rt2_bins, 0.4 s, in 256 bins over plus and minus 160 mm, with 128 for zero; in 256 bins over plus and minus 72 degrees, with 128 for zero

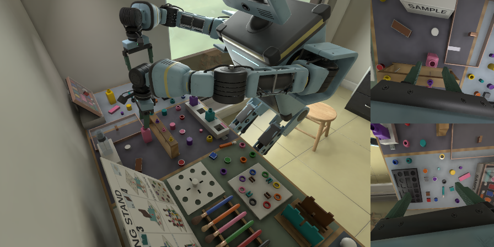R 549 -298 234, 0 0 -100, 97 25 0, 110. L 634 -28 118, 14 0 -99, 0 -100 0, 52. Base. Camera 728 602 666, -30 -67 -68, -90 43 -3

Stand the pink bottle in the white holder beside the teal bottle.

0 128 128 128 128 128 128 0 131 128 124 128 128 128 134 128 128 128
